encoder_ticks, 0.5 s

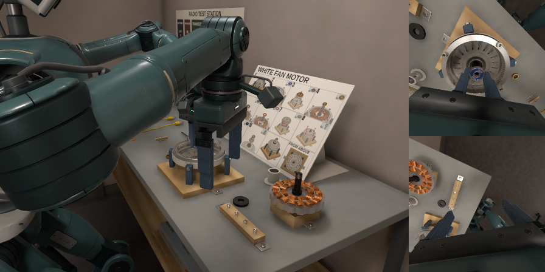R joints 121 75 -104 120 -75 100 -90, 360 -327 197, 1 0 -100, -70 -72 -1, 110. L joints 106 13 -107 96 -76 76 -69, 422 1 95, 0 2 -100, -53 85 2, 31. Torso joints 323. Base. Camera 182 -770 436, 29 88 -36, 95 -32 0
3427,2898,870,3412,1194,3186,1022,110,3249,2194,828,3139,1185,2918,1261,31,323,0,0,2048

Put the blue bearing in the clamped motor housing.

3427,2898,870,3412,1194,3186,1022,110,3238,2188,822,3139,1174,2906,1268,25,323,0,0,2048
